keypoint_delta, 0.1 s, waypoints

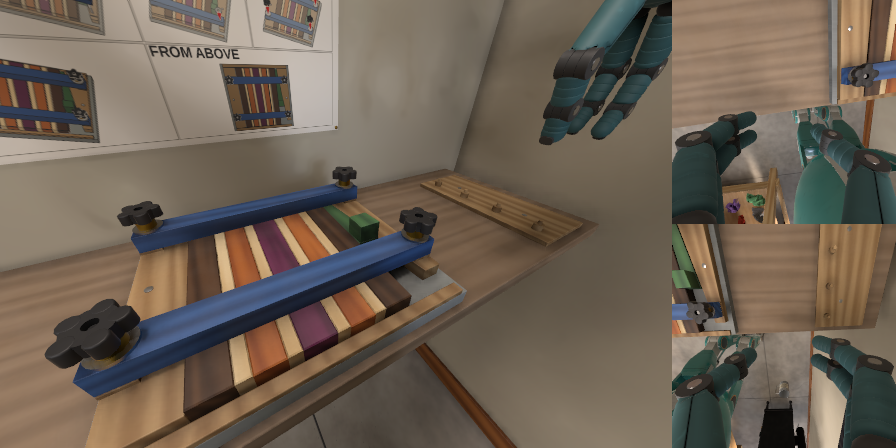R 236 38 239, -1 100 0, 88 1 48, 60, tips 0 -39 145, 12 39 146, -12 38 147. L -254 43 -14, 1 100 1, 96 -1 28, 60, tips 0 39 146, 12 -38 146, -12 -38 147. Base. Head -22 33. Camera 211, 0 55 84, 100 0 0

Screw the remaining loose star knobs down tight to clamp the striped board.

done
